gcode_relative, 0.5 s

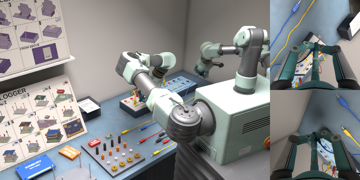R 679 -362 116, 48 -29 -83, -25 86 -44, 6, tips 0 -8 142, 13 3 144, -11 3 143. L 577 84 117, 23 40 -89, -1 91 41, 5, tips 0 7 142, 11 -4 144, -12 -4 144. Base. Camera -603 701 910, 78 -38 -49, -44 -90 0

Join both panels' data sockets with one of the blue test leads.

T1 G91 G1 X17.8 Y31.5 Z30.7 A28.4 B-2.0 C-25.2 S0.0
T1 M100 (middle) 1.6 0.5 0.5
T2 G91 G1 X39.7 Y-59.8 Z32.1 A-25.1 B-6.0 C18.2 S0.0
T2 M100 (thumb) 0.0 0.9 1.4
T2 M100 (index) -1.1 -0.2 -0.9
T2 M100 (middle) 1.0 0.6 -0.8
